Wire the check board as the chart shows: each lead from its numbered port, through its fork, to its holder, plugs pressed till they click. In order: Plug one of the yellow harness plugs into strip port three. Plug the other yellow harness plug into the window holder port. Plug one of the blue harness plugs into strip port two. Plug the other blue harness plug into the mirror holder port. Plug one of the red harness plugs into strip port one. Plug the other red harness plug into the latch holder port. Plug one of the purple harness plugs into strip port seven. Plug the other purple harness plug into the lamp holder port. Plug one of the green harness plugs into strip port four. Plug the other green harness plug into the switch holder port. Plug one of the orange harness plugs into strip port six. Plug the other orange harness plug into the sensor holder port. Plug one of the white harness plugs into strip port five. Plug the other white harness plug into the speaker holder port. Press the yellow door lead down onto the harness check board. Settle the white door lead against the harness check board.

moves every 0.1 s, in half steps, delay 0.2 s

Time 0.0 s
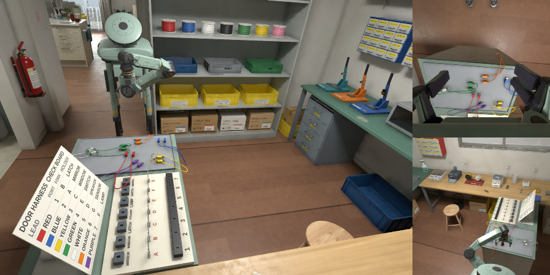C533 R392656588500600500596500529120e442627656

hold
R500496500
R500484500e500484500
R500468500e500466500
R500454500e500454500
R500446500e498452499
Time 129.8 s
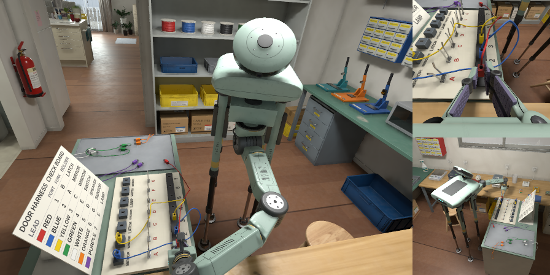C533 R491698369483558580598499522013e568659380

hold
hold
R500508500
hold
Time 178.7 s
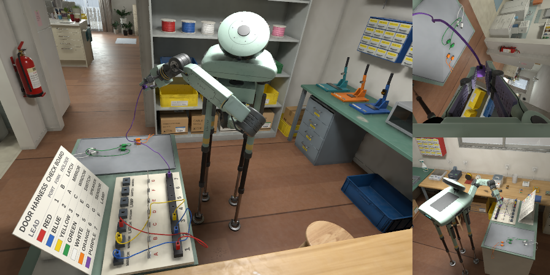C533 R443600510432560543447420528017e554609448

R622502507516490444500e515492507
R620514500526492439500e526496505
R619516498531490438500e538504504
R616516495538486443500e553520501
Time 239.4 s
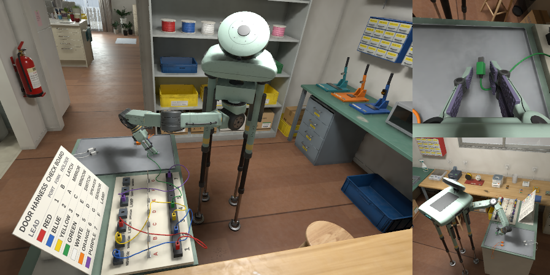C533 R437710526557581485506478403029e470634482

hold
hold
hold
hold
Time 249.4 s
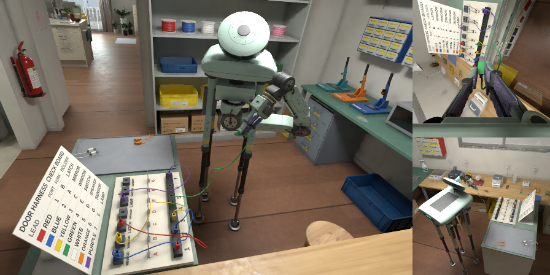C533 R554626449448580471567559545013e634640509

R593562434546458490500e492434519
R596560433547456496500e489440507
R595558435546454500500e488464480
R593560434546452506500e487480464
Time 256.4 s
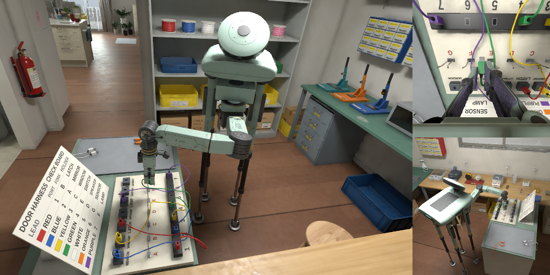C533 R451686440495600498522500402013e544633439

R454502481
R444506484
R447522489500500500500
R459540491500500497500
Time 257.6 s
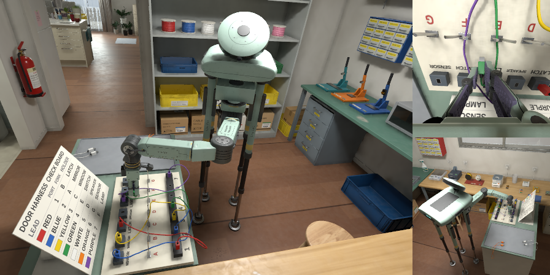C533 R433701436489599495534499406013e532641439

R496476518476454540500e542490498
R495478516474454536500e517488501
R488482516475448529500e480488502
R483490512478444521500e441490507
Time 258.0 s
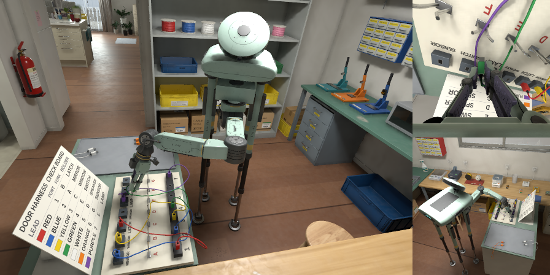C533 R432695440466589472563500423013e541638439

R476496511482438514500e409494512
R474502510487436507500
R471506510488434503500
R471506510488434503500
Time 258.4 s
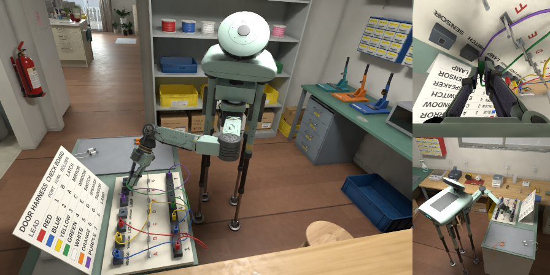C533 R428694443471579445589501455013e525637441

R473506509487438500500e383484551
R475504509488442498500e394460559
R481500508490456500500e418458555
R487500507494470501500e446468542
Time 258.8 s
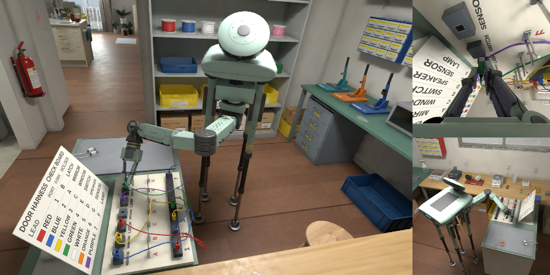C533 R422695444499573432600500499013e501634451

R495500503499484502500
hold
hold
hold
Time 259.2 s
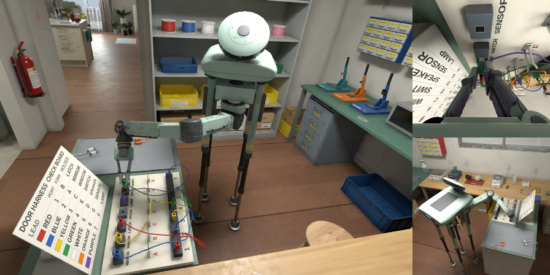C533 R420695446513570430598501519013e494630457

R499504502493502499500
R499506502484502500500
R499508504482502501500
R500508503482500501500e482492516
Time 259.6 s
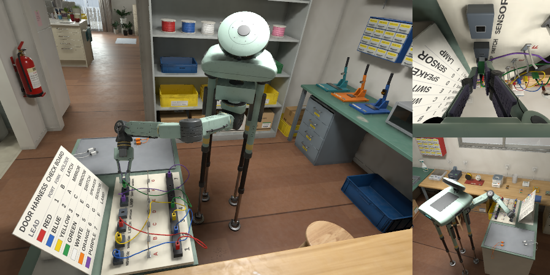C533 R420696446512568428598502518013e493630458

R500512503487500500500e479488519
R499516502e487490513
R500518500e493500505
R500516500
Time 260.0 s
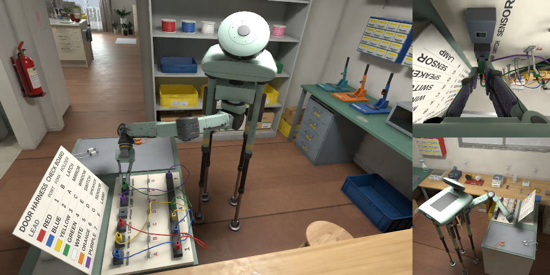C533 R420698446511560421598504517013e489629461

hold
R500510500
hold
hold
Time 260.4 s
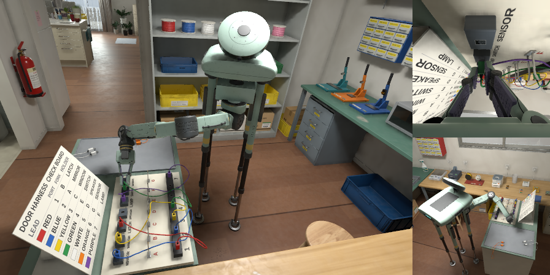C533 R420699446511559420598504517013e489629461

R500514500
R500520500
R498524499
R500528497
hold
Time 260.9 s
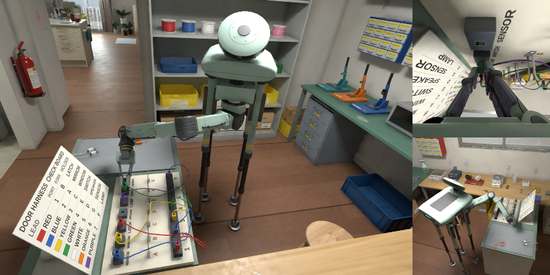C533 R420700447512558420598504517013e488630461

hold
R498512499
R500504500504500501514
R500502500
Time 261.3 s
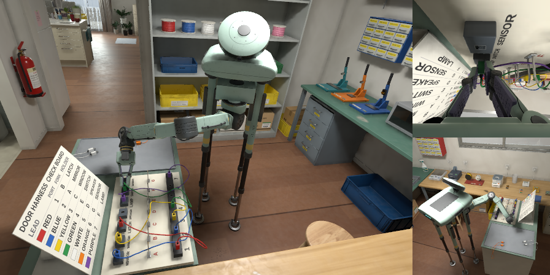C533 R420701447512558420598504517013e488630462

hold
hold
R501502498
hold
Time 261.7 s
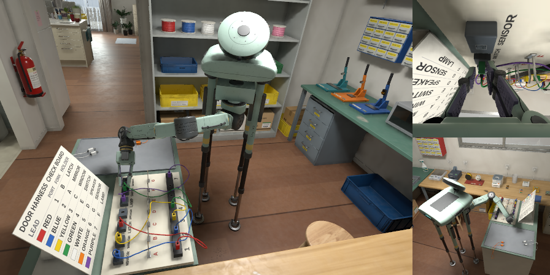C533 R420701447511559420598505517027e488630461

hold
hold
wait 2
R500490510
R496478525
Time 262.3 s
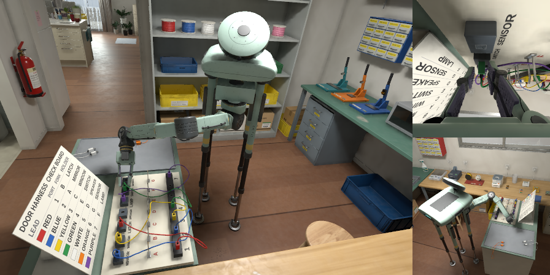C533 R420701447511560421598505518027e489630461

R492456545
R490438558500504500500
R492418562503512500500
R493408563506522499500
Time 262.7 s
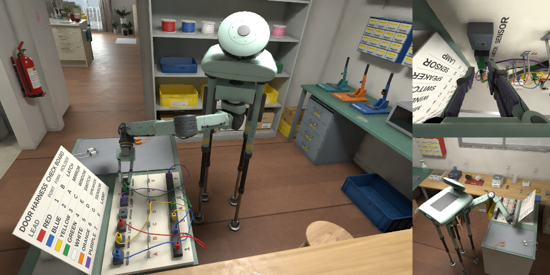C533 R419695453511560421598505517027e487625464

R495426580508534499500
R492456601511546499500
R489488614512550497500
R491506621514552496500
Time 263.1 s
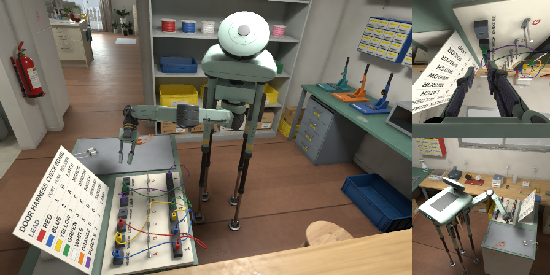C533 R418678469495563423600504498027e491614466

R492518623513554493500
R492520623513554493500e488510506
R490522625513554493500e478538498
R492520626512554492500e472552496
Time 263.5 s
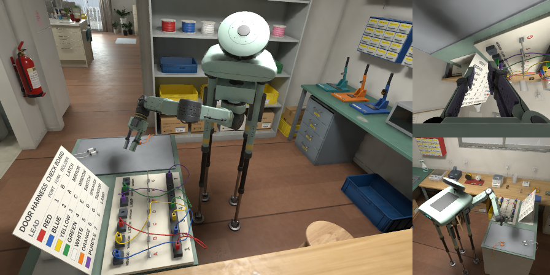C533 R416679494470570435592502460027e490613467

R493520622510552490500
R493520622510552490500
R492524619509552489500
R494532617507550491500
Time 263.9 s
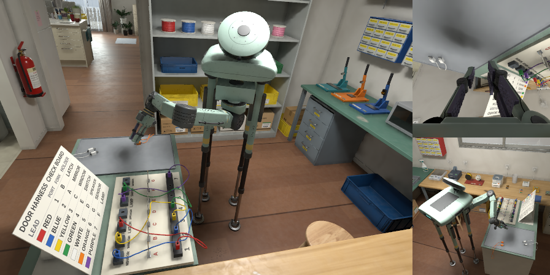C533 R414683520454577456570501429027e484620470

R495546600505542491500
R496558579505534491500
R497552549504522495500e479538511
R499540524502512497500
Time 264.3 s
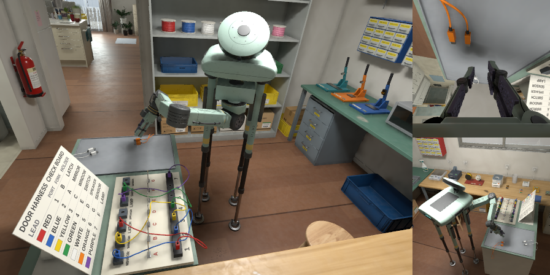C533 R413691543448582476543500410027e476625476

R500522510501506498500
R499508504
hold
hold
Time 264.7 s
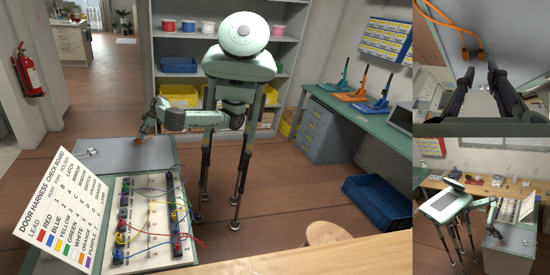C533 R413698548448584481536500407027e474629477

R500514500
R502530501
R502540501
R503540500498500499500
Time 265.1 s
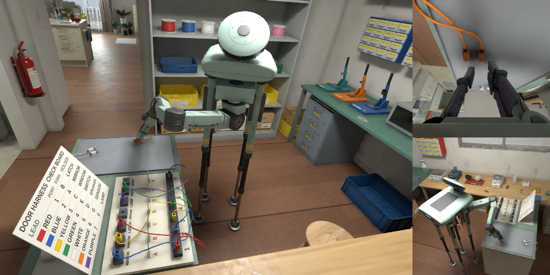C533 R413700549448584481536501407027e474631477

R501534498
R500530500
R500516500
hold
